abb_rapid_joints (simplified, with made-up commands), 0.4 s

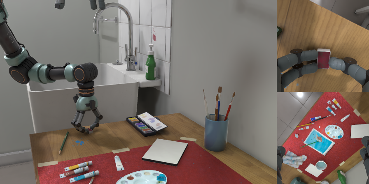R joints 108 -23 5 7 -112 -65, 622 13 482, 0 0 -100, 0 100 0, 126, tips 0 -75 146, 12 74 147, -12 74 147. L joints -5 29 104 29 -98 -107, 395 372 7, 0 0 -100, 40 92 0, 16, tips 0 17 130, 12 -15 131, -12 -15 131. Torso joints 777. Camera 997 -563 462, -37 89 -26, 92 38 0
T_ROB_R: MoveAbsJ [108.0,-23.1,5.3,7.4,-111.8,-65.2], v10, fine, tool0;
T_ROB_R: g_MoveTo 126.1;
T_ROB_R: Set_thumb [0.0,-74.9,145.6];
T_ROB_R: Set_index [11.5,73.6,146.7];
T_ROB_R: Set_middle [-11.5,73.6,146.7];
T_ROB_L: MoveAbsJ [-4.8,29.1,104.2,28.9,-97.5,-106.9], v10, fine, tool0;
T_ROB_L: g_MoveTo 15.7;
T_ROB_L: Set_thumb [0.0,17.5,129.5];
T_ROB_L: Set_index [11.5,-15.4,130.9];
T_ROB_L: Set_middle [-11.5,-15.2,130.9];
Set_torso [777.0];

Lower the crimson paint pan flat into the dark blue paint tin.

T_ROB_R: MoveAbsJ [108.0,-23.1,5.4,7.4,-111.8,-65.2], v10, fine, tool0;
T_ROB_L: g_MoveTo 0.0;
T_ROB_L: Set_thumb [0.0,13.9,127.6];
T_ROB_L: Set_index [11.5,-11.0,129.6];
T_ROB_L: Set_middle [-11.5,-10.9,129.7];
